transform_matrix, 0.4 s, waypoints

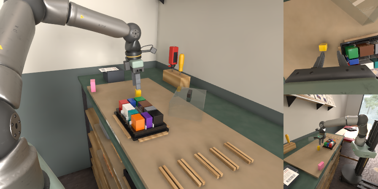R 592 184 112, 9 -4 -100, -46 -89 0, 41. Base. Camera 37 -386 401, 66 64 -39, 70 -71 1
matrix: 0.884 -0.459 0.089 0.592 -0.457 -0.888 -0.042 0.184 0.098 -0.003 -0.995 0.112; gripper: 0.041
base: 0.000 0.000 0.000

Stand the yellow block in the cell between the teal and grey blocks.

matrix: 0.870 -0.493 0.003 0.623 -0.493 -0.870 -0.001 0.203 0.003 -0.001 -1.000 0.102
